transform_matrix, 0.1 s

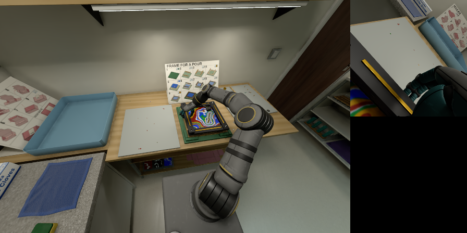R 511 -7 75, 5 2 -100, -1 100 2, 32, tips 13 16 104, 18 61 105, 5 61 105. Base. Head -9 49. Camera 17 147 653, 65 -10 -75, -15 -99 0
matrix: -0.999 -0.008 0.049 0.511 -0.007 1.000 0.019 -0.007 -0.049 0.019 -0.999 0.075; gripper: 0.032; thumb: 0.013 0.016 0.104; index: 0.018 0.061 0.105; middle: 0.005 0.061 0.105
base: 0.000 0.000 0.000
head: -0.150 0.850

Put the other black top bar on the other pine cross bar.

matrix: -0.999 -0.009 0.049 0.510 -0.008 1.000 0.019 -0.006 -0.049 0.019 -0.999 0.066; gripper: 0.017; thumb: 0.014 0.025 0.103; index: 0.018 0.056 0.104; middle: 0.005 0.056 0.104
head: -0.149 0.848
